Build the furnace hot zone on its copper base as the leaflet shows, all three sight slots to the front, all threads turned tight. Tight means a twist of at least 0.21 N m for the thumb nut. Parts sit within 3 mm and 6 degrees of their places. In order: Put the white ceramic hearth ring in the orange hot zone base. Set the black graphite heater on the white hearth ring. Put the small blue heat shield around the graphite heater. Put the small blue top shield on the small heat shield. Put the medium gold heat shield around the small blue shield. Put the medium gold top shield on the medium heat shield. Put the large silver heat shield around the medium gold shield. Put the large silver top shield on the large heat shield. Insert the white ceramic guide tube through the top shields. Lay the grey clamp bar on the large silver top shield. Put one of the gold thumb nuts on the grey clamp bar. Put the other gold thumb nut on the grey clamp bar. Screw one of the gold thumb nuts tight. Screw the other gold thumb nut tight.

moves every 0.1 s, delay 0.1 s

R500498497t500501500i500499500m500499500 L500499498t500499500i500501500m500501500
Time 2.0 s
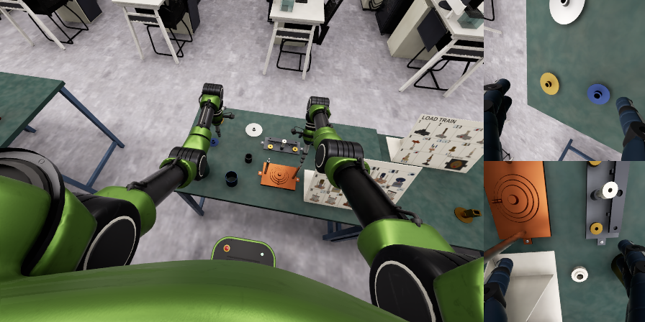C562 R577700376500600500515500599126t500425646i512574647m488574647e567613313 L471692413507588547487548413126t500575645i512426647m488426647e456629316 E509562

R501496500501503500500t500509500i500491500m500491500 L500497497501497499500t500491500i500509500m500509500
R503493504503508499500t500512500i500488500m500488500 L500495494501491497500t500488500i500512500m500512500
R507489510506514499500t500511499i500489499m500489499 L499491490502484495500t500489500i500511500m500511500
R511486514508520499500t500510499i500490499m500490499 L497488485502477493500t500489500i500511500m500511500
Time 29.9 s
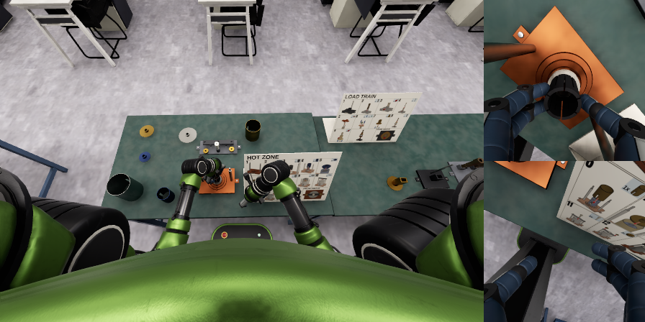C566 R512695294499600500584501554068t500457645i512542646m488541646e565650226 L466719328499600499573501569034t500526645i512474646m488475646e442651232 E500566

R530499501500512499500 Lt500502500i500499500m500499500
R534499501501514499500 L500498499t500503500i500497500m500497500
R531499501501513499500 Lt500503500i500496500m500496500
R525499500501511500500 L500496499t500508500i500492500m500492500
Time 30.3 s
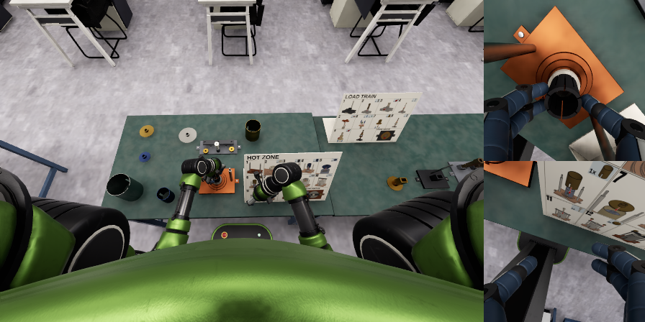C566 R523695294500600500591500541068t500457645i512542646m488541646e563648219 L466718328499600499573501569040t500529645i512471646m488472646e442651231 E500566

R515499500 L500489499t500509500i500492500m500492500
L500479499m500493500
R502500499500501499500 L500466499
L499455499501501499500t500504500i500496500m500496500
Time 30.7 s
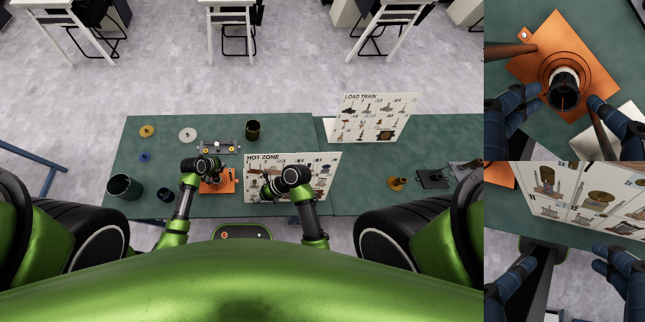C566 R527695294499600500593500536068t500457645i512542646m488541646e562647217 L466714328499600499573501569056t500537645i512464646m488464646e442651231 E500566

L496444498501504499500t500511500i500489500m500488500
L491438496501507499500t500511500i500489500
L480438493500508500500
L469444489500507500500
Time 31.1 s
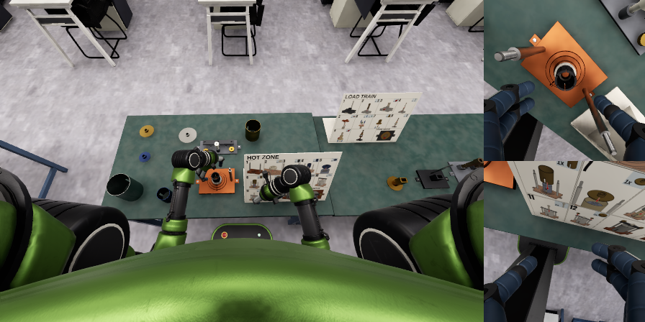C566 R527695294500600500594500535068t500457645i512542646m488541646e562647217 L464693327500600501577499564078t500548645i512453646m488453646e443651230 E500566

L455459485
L445476481
L438494478499500500500
L436507477
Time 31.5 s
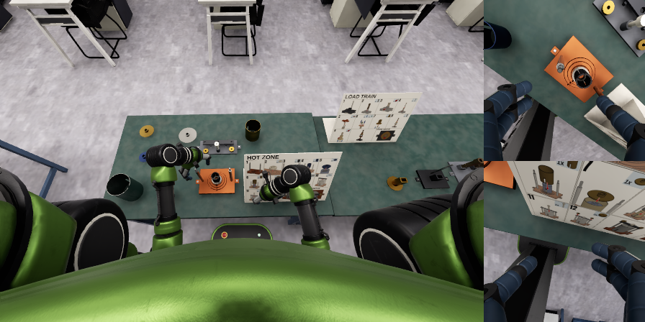C566 R527695294500600500594500535068t500457645i512542646m488541646e562647217 L447683321501600501579499561080t500549645i512452646m488452646e448651229 E500566

L436517478499498501500
R500500500 L437523478499497501500
L439527479499496501500
L440529479499496501500
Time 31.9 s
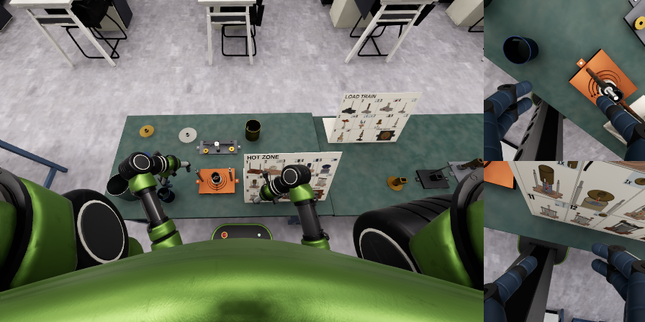C566 R527695294500600500594500535068t500457645i512542646m488541646e562647217 L426689314501600500577499564080t500549645i512452646m488452646e455650230 E500566

L442532480500495501500
L445535481500495501500
L455537484500496501500
L467536488499497501500
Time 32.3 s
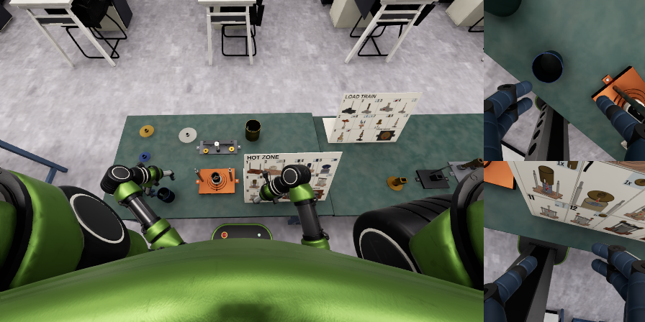C566 R527695294500600500594500535068t500457645i512542646m488541646e562647217 L408700308501600501574499567080t500549645i512452646m488452646e456651236 E500566

L480532492
L490526496
L497516498500500501500
L500508499
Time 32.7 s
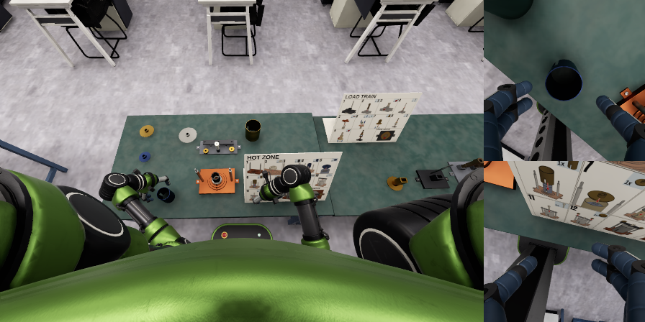C566 R527695294500600500594500535068t500457645i512542646m488541646e562647217 L403709306500600500573500568080t500549645i512452646m488452646e455652238 E500566

hold
hold
hold
L501509500
L502518500
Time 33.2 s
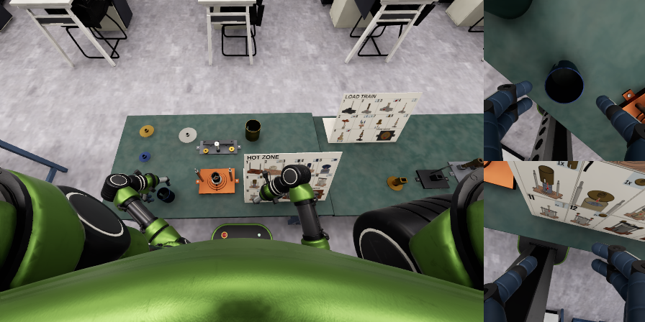C566 R527695294500600500594500535068t500457645i512542646m488541646e562647217 L403710306500600500573500568080t500549645i512452646m488452646e455652238 E500566

L502527500
L502530500
L501527500
L501521500
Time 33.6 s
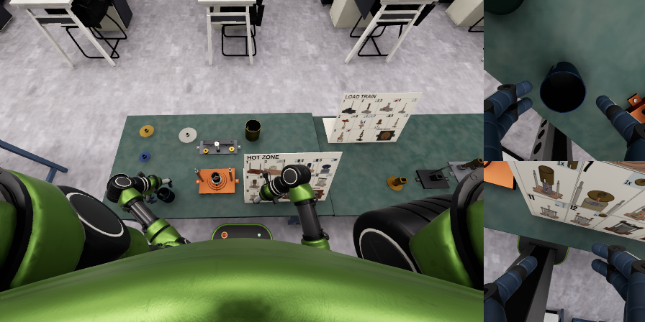C566 R527695294500600500594500535068t500457645i512542646m488541646e562647217 L403719306500600500573500568080t500549645i512452646m488452646e455652238 E500566

L500513500
hold
hold
Lt500495500i500505500m500505500
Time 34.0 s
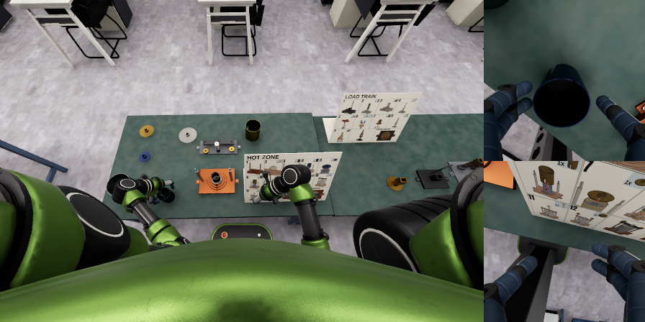C566 R527695294500600500594500535068t500457645i512542646m488541646e562647217 L403723306500600500573500568080t500549645i512452646m488452646e454652239 E500566

Lt500487500i500512500m500512500
Lt500487500i500512500m500512500
Lt500489500i500511500m500512500
Lt500499500i500501500m500501500
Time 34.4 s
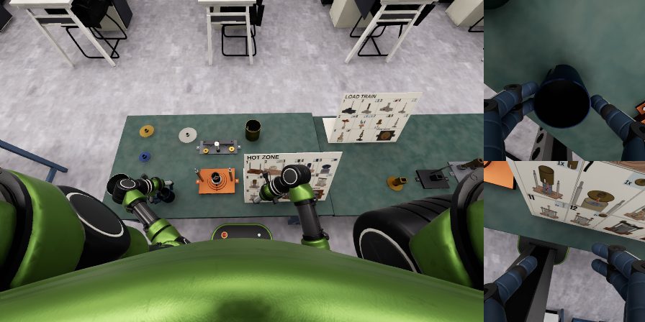C566 R527695294500600500594500535068t500457645i512542646m488541646e562647217 L403723307500600500573500568059t500538645i512462647m488462647e454652239 E500566

Lt500494499i500504499m500504499
Lt500488498i500508499m500508499
Lt500487498i500509499m500509499
Lt500485497i500512498m500512498
Lm500513498
Li500513498
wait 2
L501489499
L502479499500502501500
L507472498500510503500
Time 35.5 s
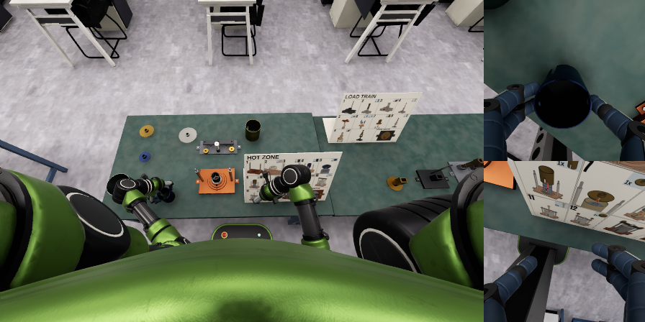C566 R527695294500600500594500535068t500457645i512542646m488541646e562647217 L403722306500600500573500568057t500537645i512463646m488462646e455652238 E500566

L512472497500518505500
L514477498500526507500
L514483501501531509500
L512489505502534510500
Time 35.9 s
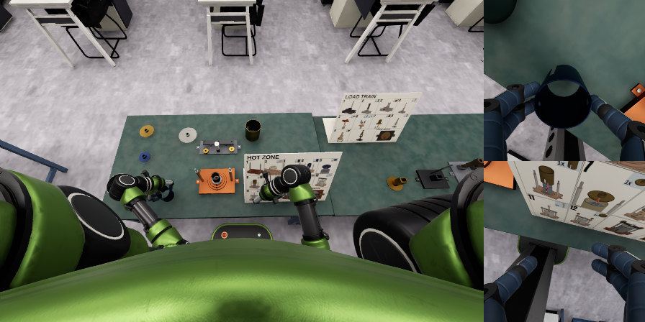C566 R527695294500600500594500535068t500457645i512542646m488541646e562647217 L407713306494600501586505551057t500537645i512463646m488462646e456651235 E500566

L510492508503535510500
L509493511504535511500
L508493514504534511500
L508493516505534510500
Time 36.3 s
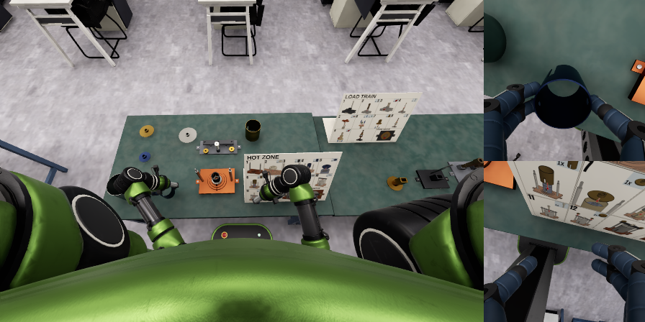C566 R527695294500600500594500535068t500457645i512542646m488541646e562647217 L410711309483598509598516514057t500537645i512463646m488462646e455651233 E500566

L508493518505534510500
L508492519505535510500
L509491521505535510500
L511490522505535510500
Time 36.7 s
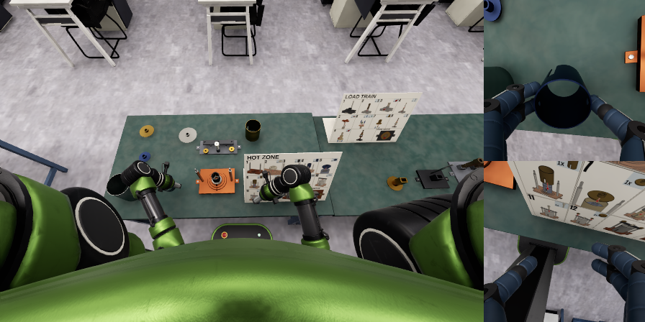C566 R527695294500600500594500535068t500457645i512542646m488541646e562647217 L412708316477595523593528476057t500537645i512463646m488463646e452651233 E500566

L512489523506534509500
L514489523506534509500
L515488523506534509500
L517488523505535510500
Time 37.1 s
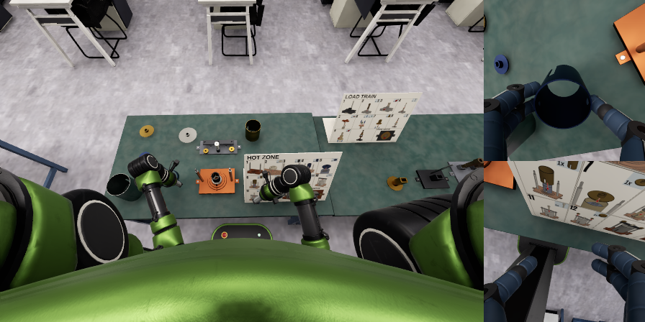C566 R527695294500600500594500535068t500457645i512542646m488541646e562647217 L416705323479591536576539447057t500537645i512463646m488463646e451652234 E500566

L519487523505535510500
L521487522505535509500
L522487521505535509500
L523487520504535509500
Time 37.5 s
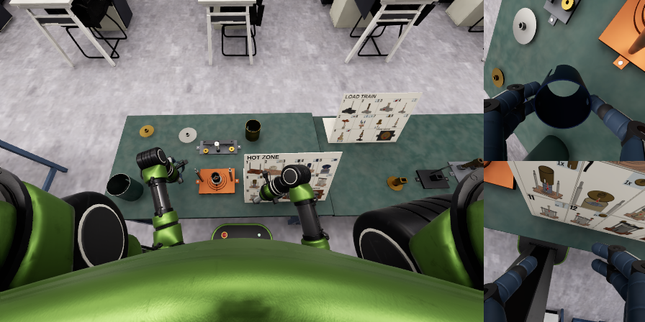C566 R527695294500600500594500535068t500457645i512542646m488541646e562647217 L422701331486586549544549425057t500537645i512463646m488463646e448652236 E500566

L524487518503535509500
L525487516503535509500
L526487514503535509500
L527488512502535510500
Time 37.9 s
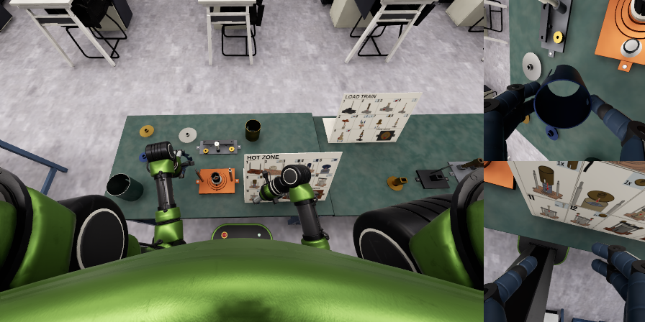C566 R527695294500600500594500535068t500457645i512542646m488541646e562647217 L431697339501583556500556417057t500537645i512463646m488463646e446652239 E500566

L528488511502535510500
L528489509501535510500
L528489507501535510500
L527490504500535510500
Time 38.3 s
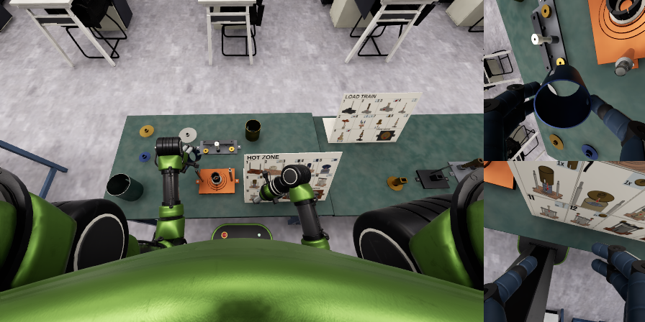C566 R527695294500600500594500535068t500457645i512542646m488541646e562647217 L441693343514583554461554426057t500537645i512463646m488463646e445652242 E500566

L527491501500535511500
L526492499499534511500
L525492497499534511500
L524493495498534512500
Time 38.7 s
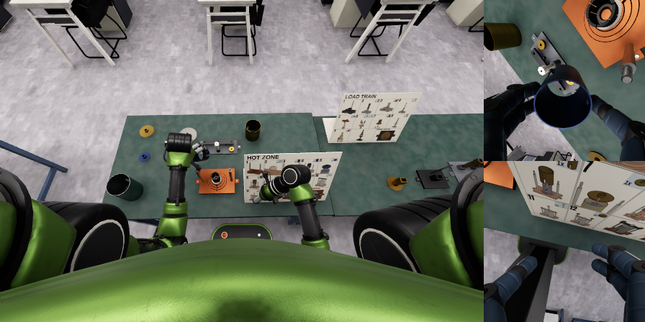C566 R527695294500600500594500535068t500457645i512542646m488541646e562647217 L450691343524586545428547448057t500537645i512463646m488463646e444653243 E500566

L523493493497534512500
L521494491496534513500
L520495490496533513500
L518497488496533514500
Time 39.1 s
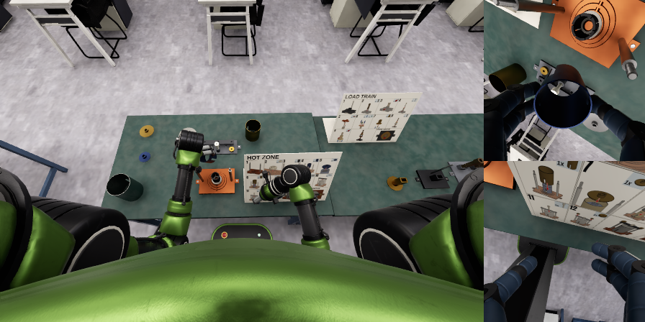C566 R527695294500600500594500535068t500457645i512542646m488541646e562647217 L458689341526591532408533480057t500537645i512463646m488463646e444653245 E500566

L516498486495533514500
L514499484494533515500
L512500483494532515500
L510502482493532515500
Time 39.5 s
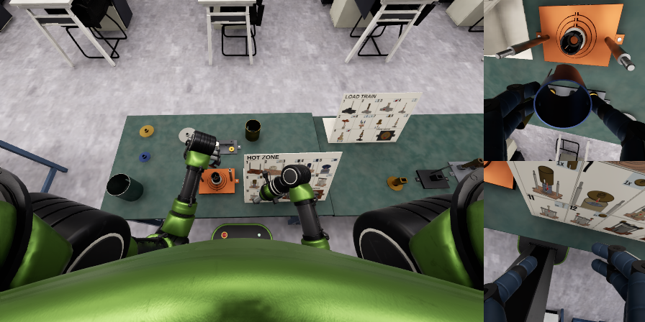C566 R527695294500600500594500535068t500457645i512542646m488541646e562647217 L463689337519597517403517516057t500537645i512463646m488463646e444653245 E500566

L508504481493531515500
L505508481493528515500
L503513482493523513500
L502519488495515508500
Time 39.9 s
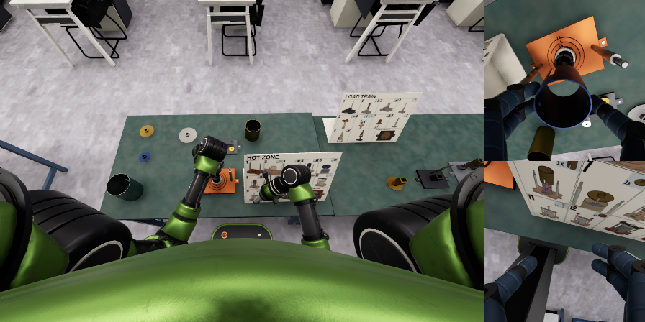C566 R527695294500600500594500535068t500457645i512542646m488541646e562647217 L465691330505600504412503548057t500537645i512463646m488463646e442653243 E500566

L501522493
L500516497
hold
L500502499
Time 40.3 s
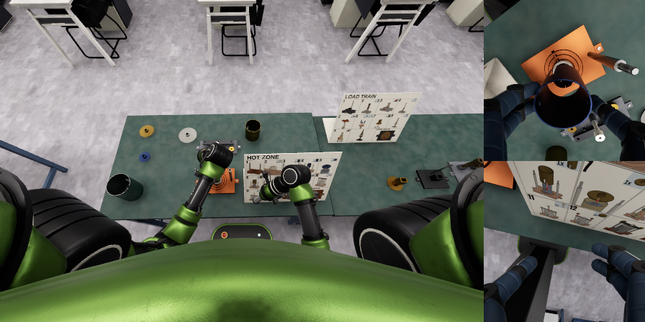C566 R527695294500600500594500535068t500457645i512542646m488541646e562647217 L465697328500600500417500556057t500537645i512463646m488463646e442652242 E500566

hold
hold
hold
L500503499500503501500
L500508499500505501500
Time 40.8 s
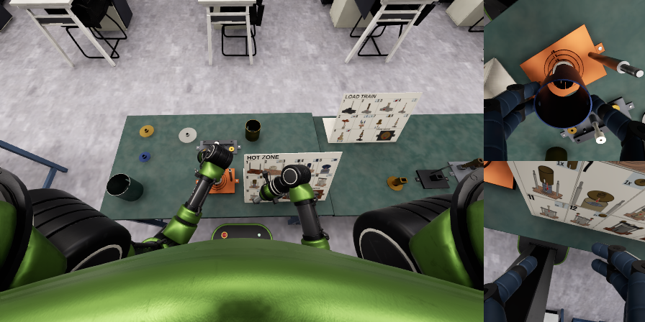C566 R527695294500600500594500535068t500457645i512542646m488541646e562647217 L465698328501600500417501556057t500537645i512463646m488463646e441652242 E500566

L500516498
L500523498
L500527499
L499527499
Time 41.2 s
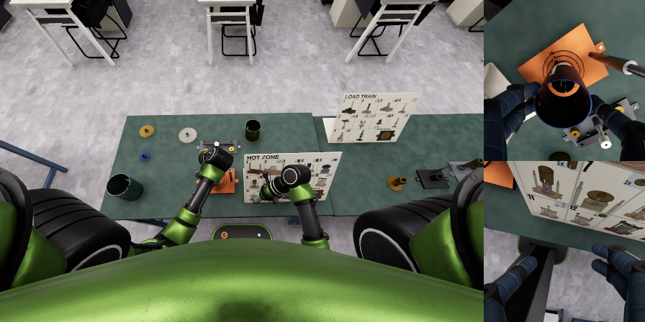C566 R527695294500600500594500535068t500457645i512542646m488541646e562647217 L465704328500600500420500559057t500537645i512463646m488463646e441652241 E500566

L499523499
L500517499
L500509499
L500504499
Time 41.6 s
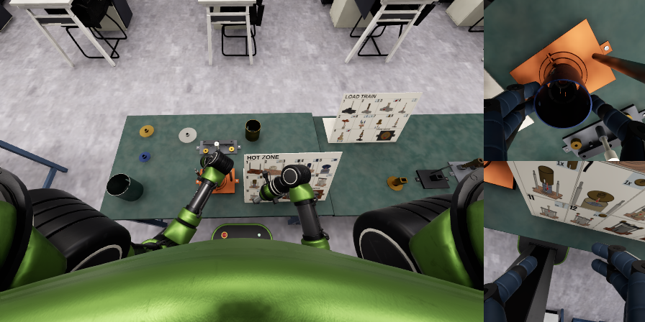C566 R527695294500600500594500535068t500457645i512542646m488541646e562647217 L465711328500600500420500559057t500537645i512463646m488463646e441652240 E500566

hold
hold
hold
L500499499500501500500
L500501499500502499500
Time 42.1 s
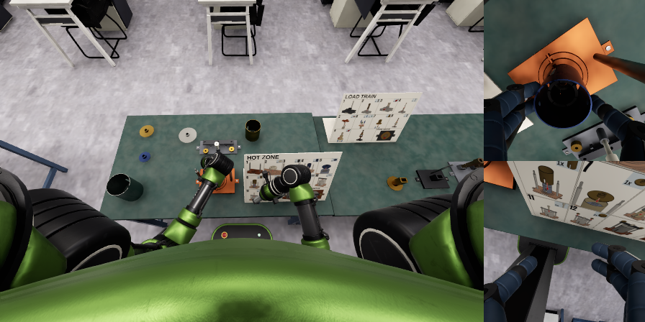C566 R527695294500600500594500535068t500457645i512542646m488541646e562647217 L465712328500600500420500559057t500537645i512463646m488463646e441652240 E500566

L500503499499502499500
L500504499499502499500
L500505499
L500505499
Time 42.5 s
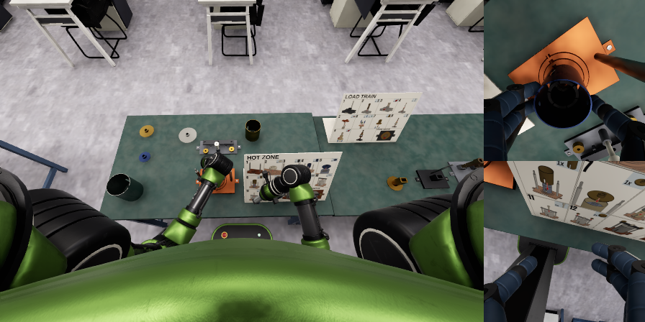C566 R527695294500600500594500535068t500457645i512542646m488541646e562647217 L465713328501600499421501561057t500537645i512463646m488463646e441652240 E500566

L500505499
L500505500
L500505500
L500505499
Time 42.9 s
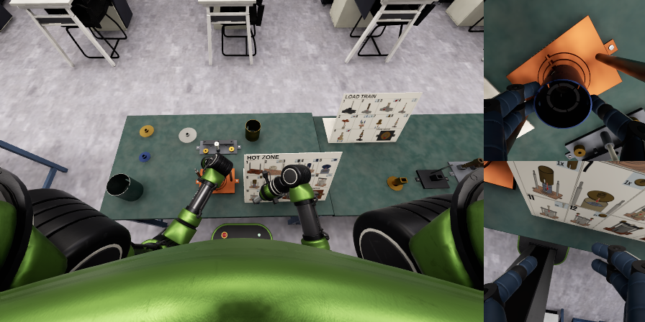C566 R527695294500600500594500535068t500457645i512542646m488541646e562647217 L465715328501600499421501562057t500537645i512463646m488463646e441652240 E500566

L500504499
L500504499
L500505499
hold
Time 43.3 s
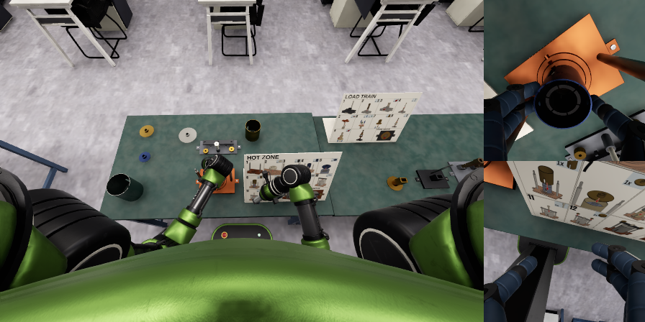C566 R527695294500600500594500535068t500457645i512542646m488541646e562647217 L465717328501600499421501561057t500536645i512463646m488463646e441652241 E500566

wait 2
L500501499t500489499i500509499m500510499
L500499499t500496500i500503500m500503500
L500498499500501500500t500501500i500499500m500499500
L500498499t500502500i500498500m500498500
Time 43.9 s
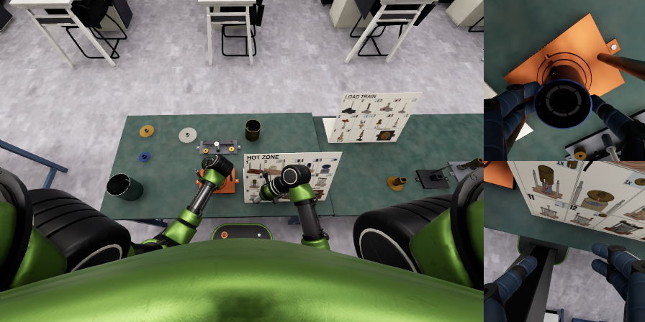C566 R527695294500600500594500535068t500457645i512542646m488541646e562647217 L466717328501600499421501562059t500538645i512462646m488462646e441652241 E500566

L500498499t500503500i500497500m500497500
L500496499t500504500i500496500m500496500
L500489499t500510500i500491500m500491500
L499480500t500495500i500505500m500505500
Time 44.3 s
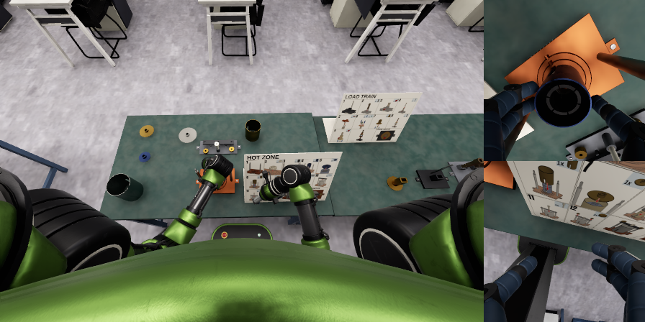C566 R527695294500600500594500535068t500457645i512542646m488541646e562647217 L466716328501600499422501562069t500543645i512457646m488457647e441652240 E500566

L492472504500498500500t500488500i500512500m500512500
L484469511500495500500i500512500m500512500
L469475522501492501500i500511500m500511500
L457485532501489501500t500496500i500503500m500503500
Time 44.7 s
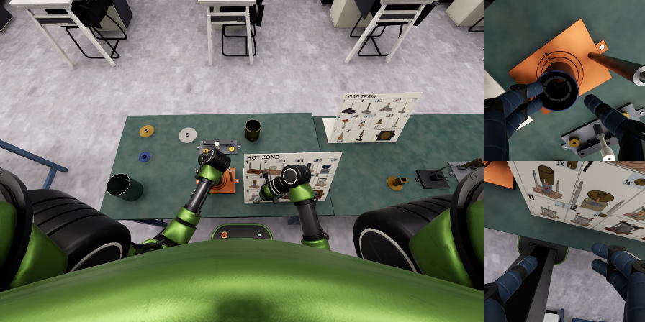C566 R527695294500600500594500535068t500457645i512542646m488541646e562647217 L462707330501600499420501560049t500533645i512467647m488467647e441652241 E500566

L448496538501488501500i500503500m500503500
L444503540500488501500t500497500i500503500m500503500
L442507540500489501500t500492499i500507499m500507499
L441508539500491500500t500498500i500502500m500502500
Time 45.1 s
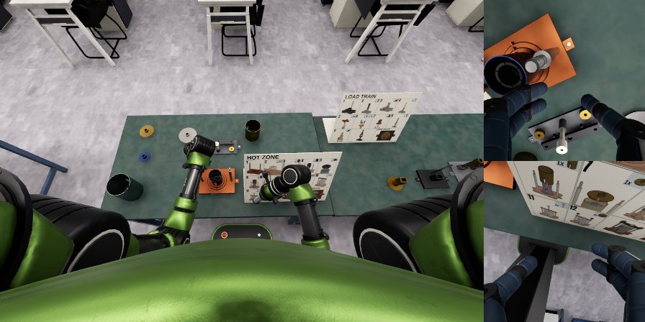C566 R527695294500600500594500535068t500457645i512542646m488541646e562647217 L446706343501600500412501548040t500529645i512472647m488471647e444653248 E500566

L440508536501492500500t500494499i500505499m500506499
L438508533501493501500t500503500i500499500m500499500
L436508529501493501500t500503500
L434509525501494501500t500504501
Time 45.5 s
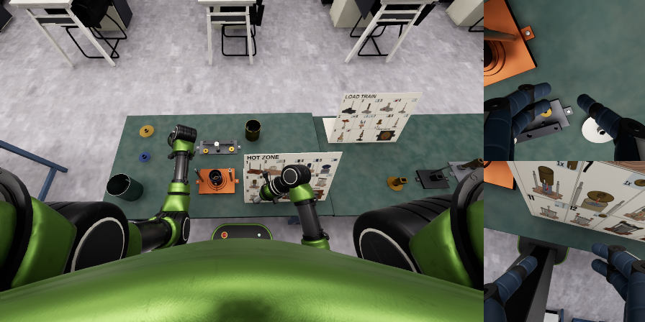C566 R527695294500600500594500535068t500457645i512542646m488541646e562647216 L423709356501600499408501539035t500527645i512474646m488474646e443651263 E500566

L433509520501494501500
L432509516500494501500
L431508512500494501500
L430508508500494501500
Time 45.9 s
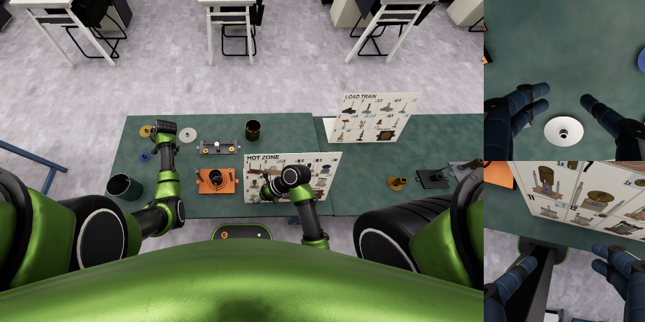C566 R527695294500600500594500535068t500457645i512542646m488541646e562647216 L400712362501600499405501532038t500529645i512474646m488473646e438649273 E500566

L430509504501494501500
L430509502501494501500
L432512501501494501500
L435515501500494501500
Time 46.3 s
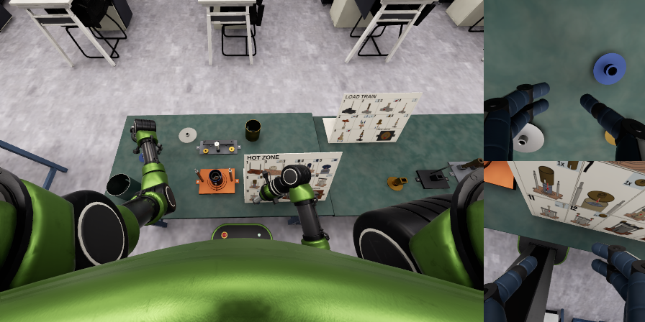C566 R527695294500600500594500535068t500457645i512542646m488541646e562647216 L376716364501600500403501526038t500529645i512474646m488473646e429644282 E500566

L446520501500495501500
L458524501
L475525500
L488522499
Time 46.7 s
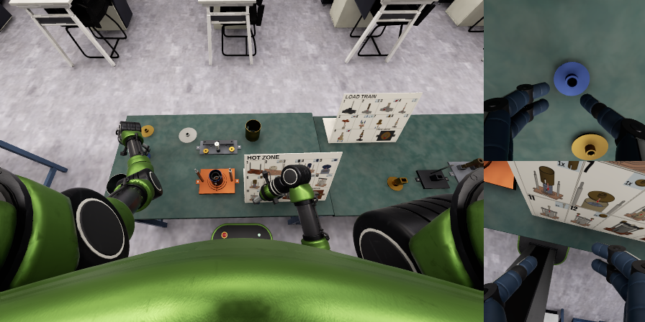C566 R527695294500600500594500535068t500457645i512542646m488541646e562647216 L361724364501600499402501521038t500529645i512474646m488473646e419638291 E500566

L497514498
hold
hold
hold
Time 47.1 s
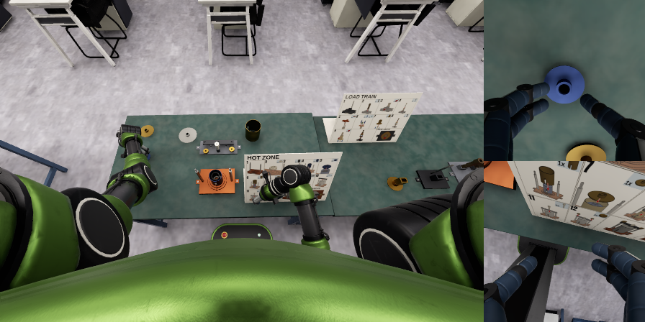C566 R527695294500600500594500535068t500457645i512542646m488541646e562647216 L359728364500600500402500521038t500529645i512474646m488473646e417636293 E500566

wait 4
L501498499
hold
hold
hold
L499507499501499500500
L497514498501498500500
L497517498
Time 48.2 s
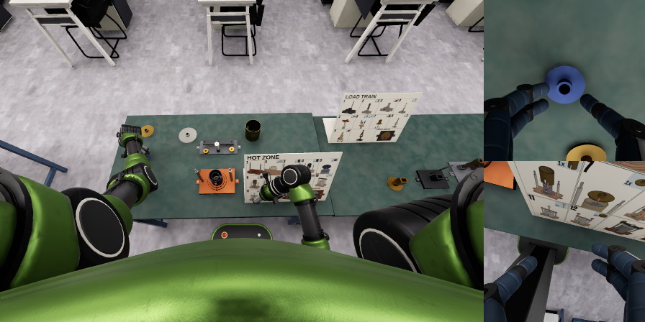C566 R527695294500600500594500535068t500457645i512542646m488541646e562647216 L359729364500600500402500521038t500529645i512474646m488473646e416635294 E500566

L499514499
L501508499
L501503499
hold
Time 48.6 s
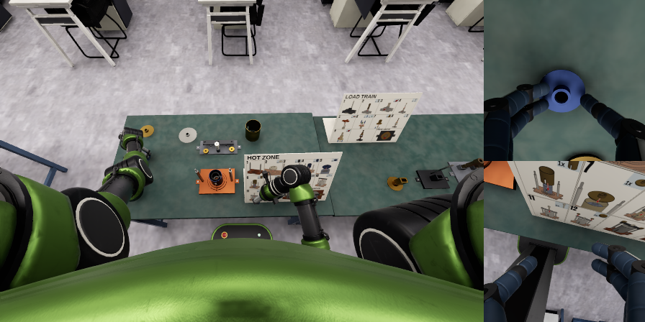C566 R527695294500600500594500535068t500457645i512542646m488541646e562647216 L359734364500600500402500520038t500529645i512474646m488473646e414632297 E500566

Lt500496500i500503500m500503500
Lt500488500i500511500m500511500
Lt500488500m500511500
Lt500488500i500511500m500511500
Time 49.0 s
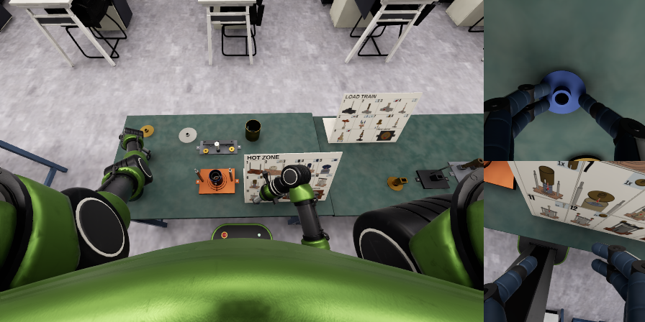C566 R527695294500600500594500535068t500457645i512542646m488541646e562647216 L359734364500600500402500520025t500521646i512479646m488479646e414632297 E500566

Lt500499499i500501500m500501500
Lt500498498i500502499m500501499
Lt500494497i500504498m500503498
Lt500493497m500504498
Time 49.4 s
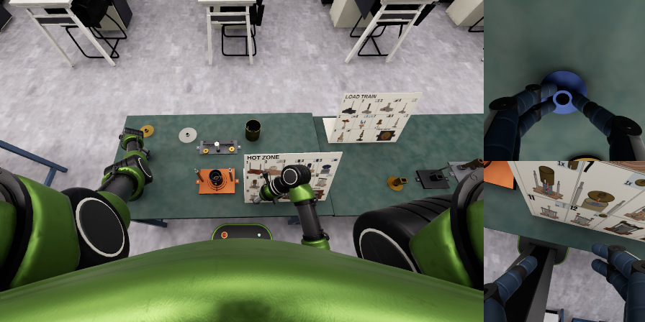C566 R527695294500600500594500535068t500457645i512542646m488541646e562647216 L359734364500600500402500520017t500517645i512483646m488483646e414632297 E500566

Lt500492497i500506498m500505498
Lt500493498
hold
hold
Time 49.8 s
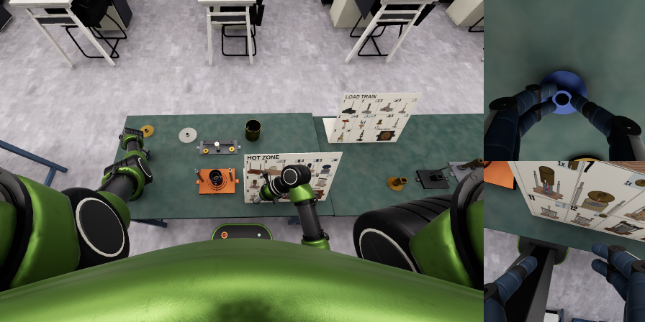C566 R527695294500600500594500535068t500457645i512542646m488541646e562647216 L359734364500600500402500520016t500516645i512483646m488484646e414632297 E500566

L503489499
L506480499
L518472497500502500500
L531469495500504500500
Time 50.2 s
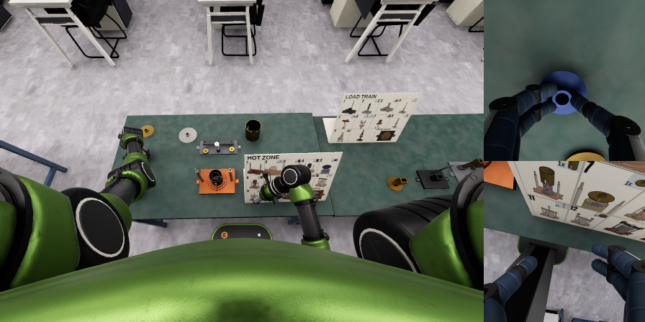C566 R527695294500600500594500535068t500457645i512542646m488541646e562647216 L361729364500600500402500520015t500516645i512483646m488484646e418636292 E500566

L546470493500507500500
L557473492500509500500
L564477491500511500500
L567480491500512499500
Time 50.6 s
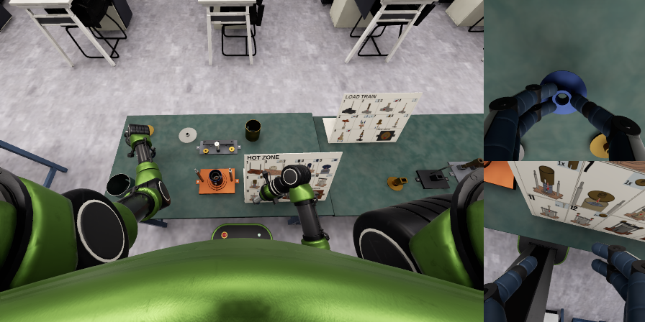C566 R527695294500600500594500535068t500457645i512542646m488541646e562647216 L377720362499600501404499529015t500516645i512483646m488484646e430645279 E500566

L568482491500512499500
L568483491500513499500
L568483491499514500500
L568483490499514500500
